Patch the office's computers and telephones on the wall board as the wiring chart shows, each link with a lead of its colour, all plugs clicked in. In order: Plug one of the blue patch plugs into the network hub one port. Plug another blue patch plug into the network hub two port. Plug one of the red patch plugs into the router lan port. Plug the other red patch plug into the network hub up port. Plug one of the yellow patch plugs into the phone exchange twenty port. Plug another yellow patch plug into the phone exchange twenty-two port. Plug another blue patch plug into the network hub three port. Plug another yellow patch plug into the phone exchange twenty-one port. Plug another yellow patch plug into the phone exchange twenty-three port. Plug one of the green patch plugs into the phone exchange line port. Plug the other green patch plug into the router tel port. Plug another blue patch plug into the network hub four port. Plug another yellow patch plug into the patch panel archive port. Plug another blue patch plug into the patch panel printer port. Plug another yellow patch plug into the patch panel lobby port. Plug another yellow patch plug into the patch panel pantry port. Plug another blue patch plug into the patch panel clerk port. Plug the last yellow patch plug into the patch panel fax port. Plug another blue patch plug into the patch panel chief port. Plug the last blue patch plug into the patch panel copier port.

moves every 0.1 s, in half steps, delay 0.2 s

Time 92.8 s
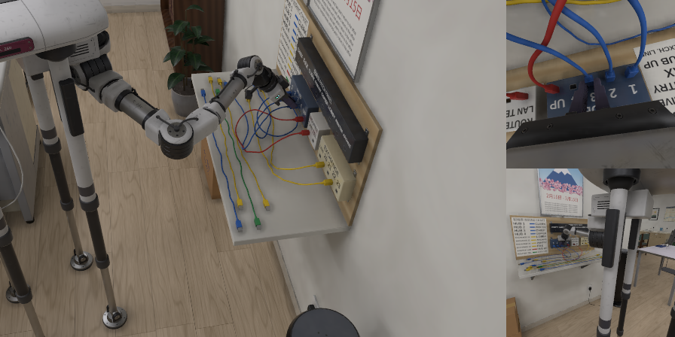C544 R556773611569570518475500597014e466746525

hold
hold
R498498500500500500513
hold
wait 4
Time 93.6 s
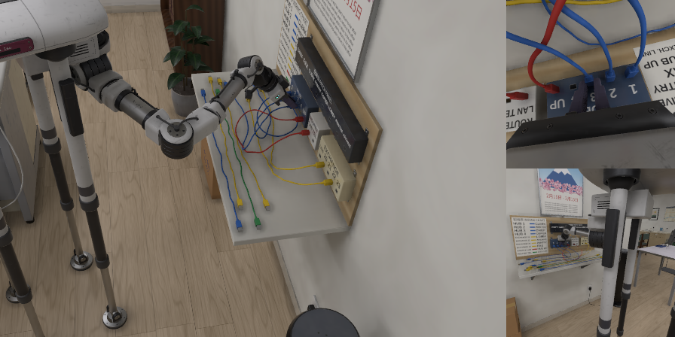C544 R556773611569570518475500597019e466745526

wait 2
R487488495
R472476486
R463470464500504500500
R461474441500510500500e462490456
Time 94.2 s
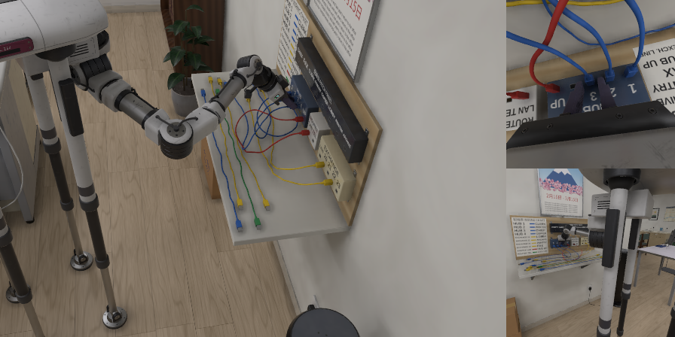C544 R555772611569570518475500597027e466745525

R469484424500520500500e462488457
R478494418500530502500
R486502420500536502500
R489502422500538500500
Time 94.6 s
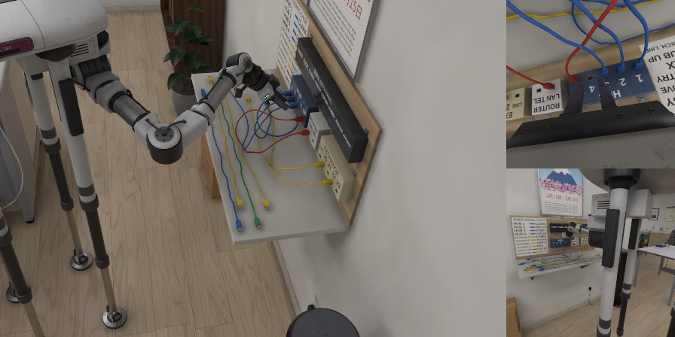C544 R547766599570570512483500599027e458743516

R489502426500538500500
R490502429500538500500e488494489
R490502431500538502500
R487502432500536502500
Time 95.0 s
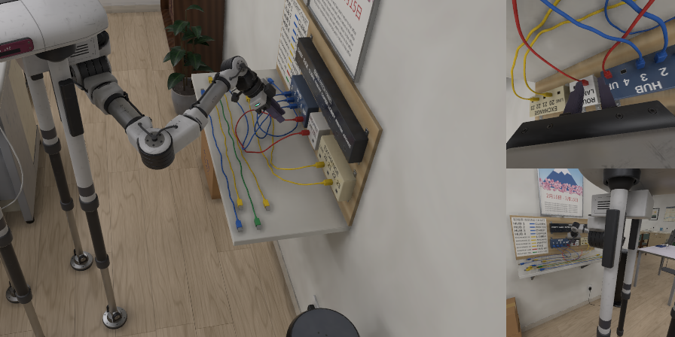C544 R544766583571570493510499599027e454744512

R487504434500536500500
R489504434500538500500
R489504436500538500500e500494500
R487504436498538500500
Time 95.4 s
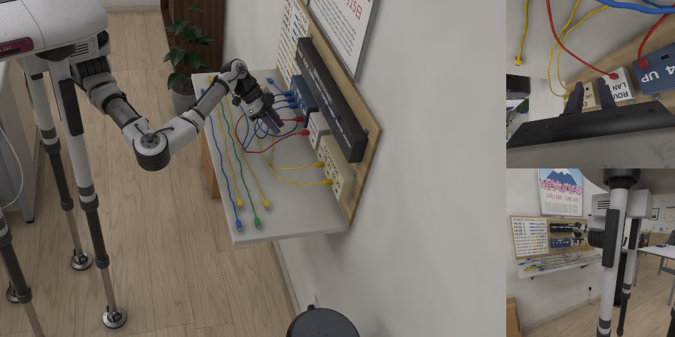C544 R542767568566571475537499593027e451744510

R487504436498536502500
R486506438500536502500
R487510436500538500500e495492495
R485512436500538500500e492466488
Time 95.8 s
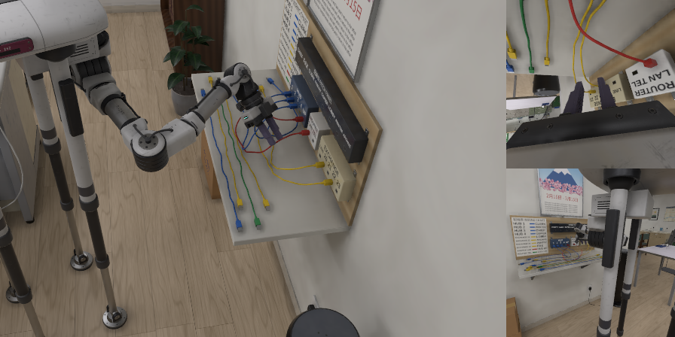C544 R540768554556571457561500579027e450744509

R485514436500536500500e494450489
R485520436500536500500e492450488
R485530436500536502500e495452493
R486538438500536502500e500460498
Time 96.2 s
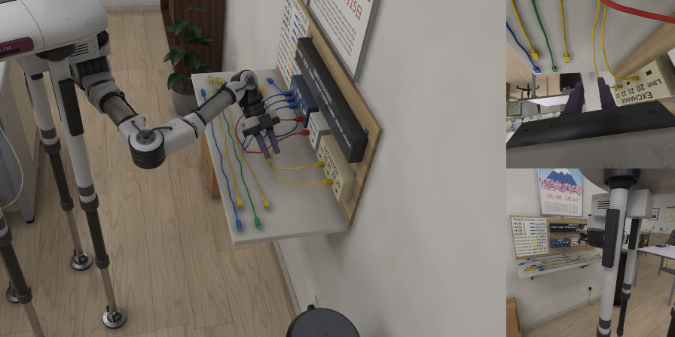C544 R536770540542571443581500559027e449738508

R489552445500532500500e500492500
R493564454502526500500e498524500
R496562469502514500500e496534499
R499548484e496526499
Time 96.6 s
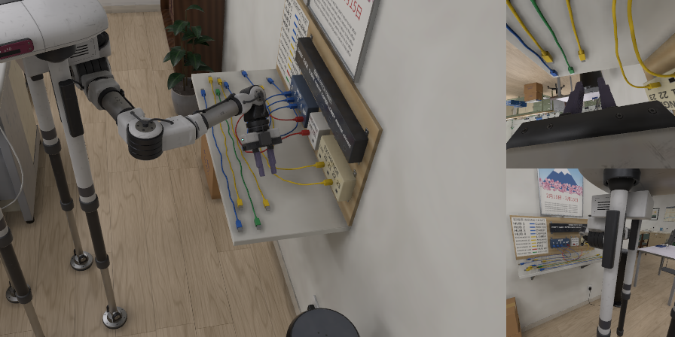C544 R534779526526570434593500536027e448732507

R501526494e498512500
hold
hold
R500498500
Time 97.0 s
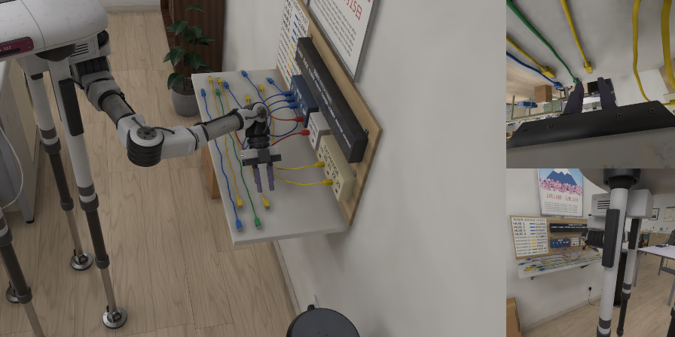C544 R533789521521571433595500530027e448737507

hold
hold
R504510493
R506520483500502500500
R504528480
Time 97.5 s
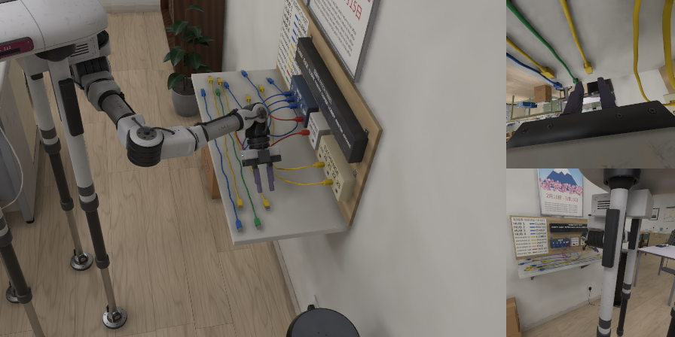C544 R533789521522571433595500531027e448737507

R503532484
R502530490
R501522496
R500512500
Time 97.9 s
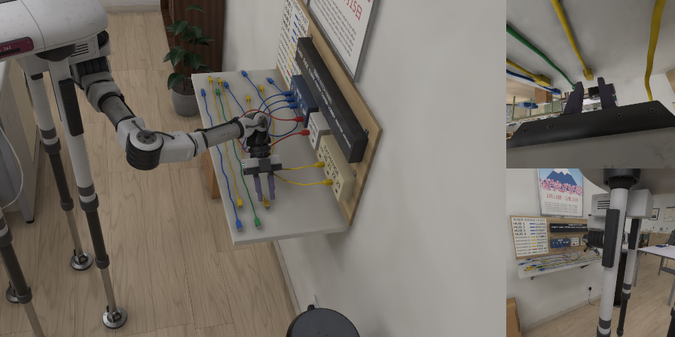C544 R534795518521571433595500530027e447740507

hold
hold
R500498500498500500473
hold
R500500500500500500500
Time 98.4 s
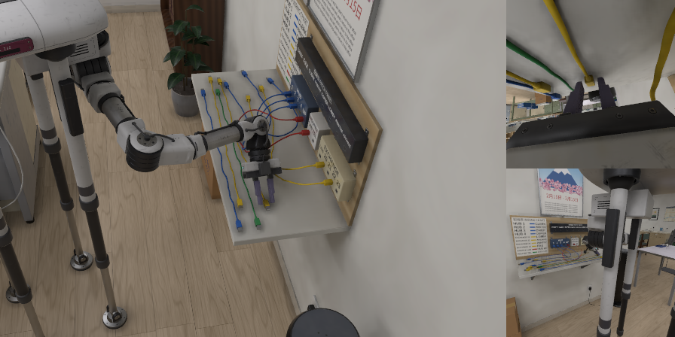C544 R534798517521571433595500530027e447742507

hold
hold
hold
hold
hold
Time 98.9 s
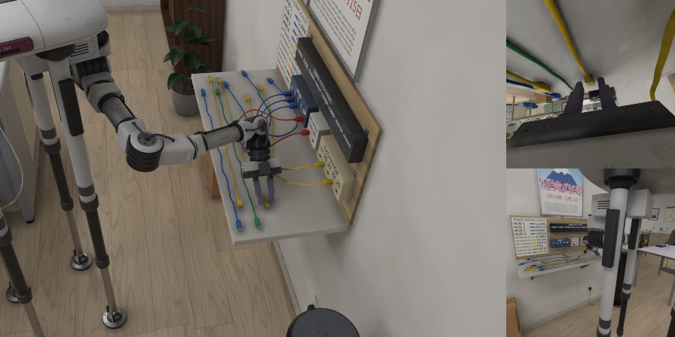C544 R534798517521571432595500530024e447742507

hold
hold
R498482500500498500500e497482495
R496464499500492500500
R498452500500480500500
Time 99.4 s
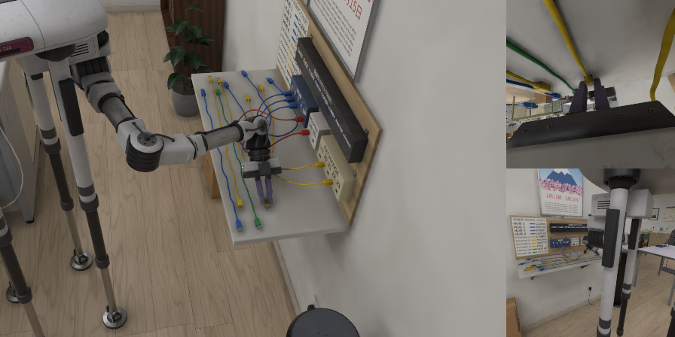C544 R534798517521571432595500530013e447742507

R504452503500470500500
R508454502500464500500
R512458502500464500500e466464479
R514458503500464500500
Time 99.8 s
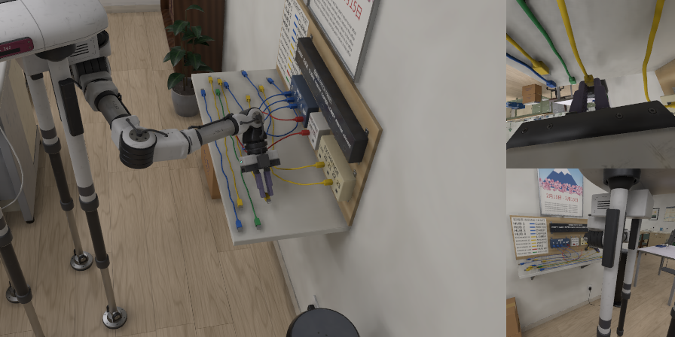C544 R534789518530571436591500543013e443735503

R515462505500462500500
R517464506500462500500
R519466508500464500500e472476488
R521468508500464500500
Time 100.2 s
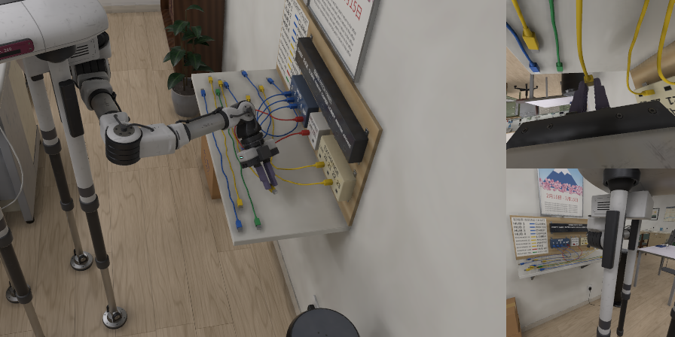C544 R537780518546571447575500566013e435729499

R523468509500462498500
R525470507500462498500
R527472510500464500500e483486494
R529478510500464500500e490484498
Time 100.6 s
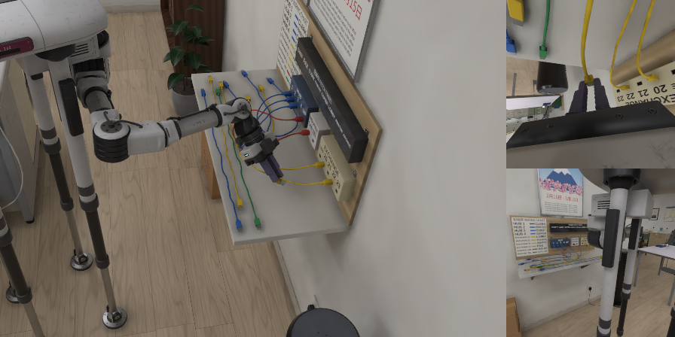C544 R542773520559571461555500584013e429725496

R532482513500462500500
R534488511500462500500
R536496512500464500500
R538504514500464500500
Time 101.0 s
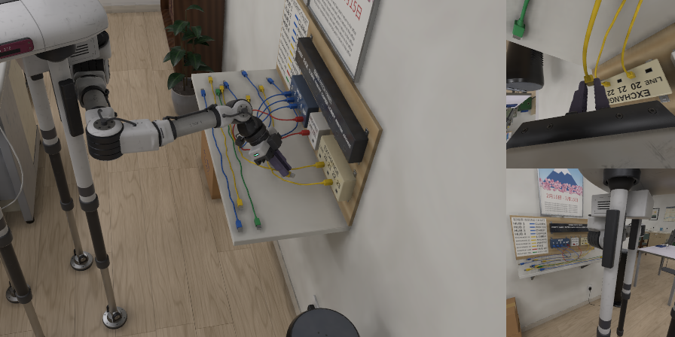C544 R548768522567571479529500596013e426723495

R540508514500462500500e517510506
R540510514500462500500e523510509
R542512513500464498500e527520510
R546514516500466498500e536530513
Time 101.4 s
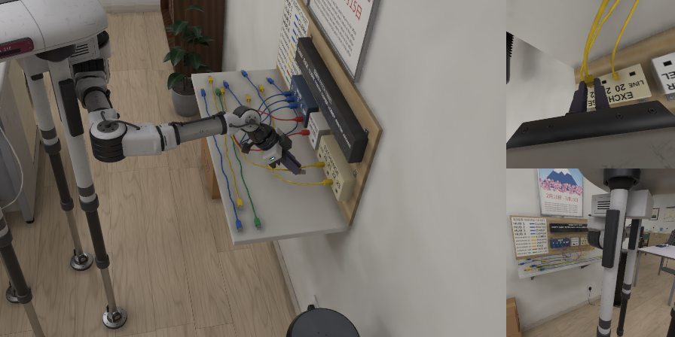C544 R556768525570571498502500600014e429725496

R548514514500472498500e543526519
R545516511500484500500e541520521
R537510510500494500500
R519504506
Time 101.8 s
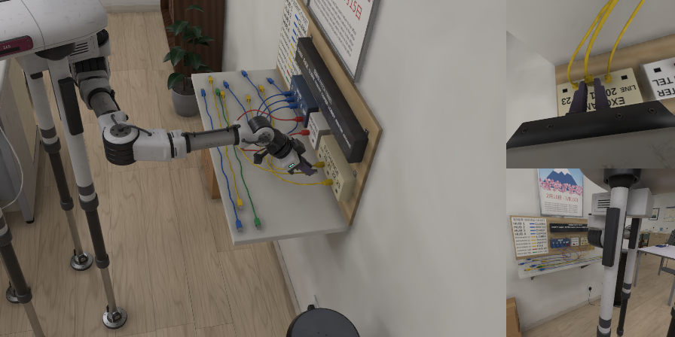C544 R566771528569571516478500598014e436730499

R506502501
hold
hold
R500500498
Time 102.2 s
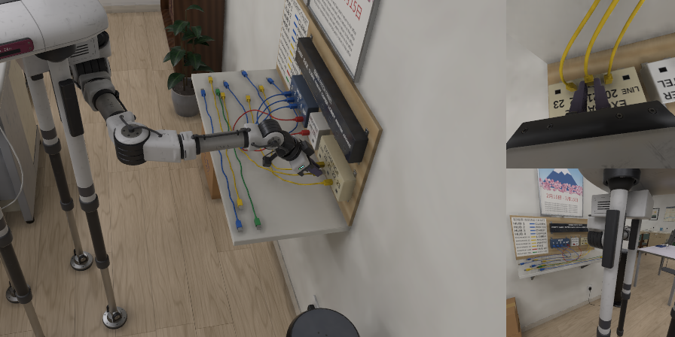C544 R571773530569571517475500597014e441731502

R503502496
R507502495
R511502498
R510500500
R510500502
